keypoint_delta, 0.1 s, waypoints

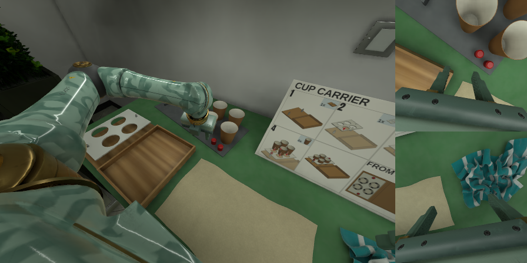R 390 311 -12, 0 100 0, 83 0 -56, 110. L 12 388 358, 9 96 25, 93 1 -36, 47. Base. Head 34 46. Camera 487, 0 72 70, 100 0 0

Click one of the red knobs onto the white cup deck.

R500500500500500500500500500 L540507490495499512489500492 B500500500 E497502
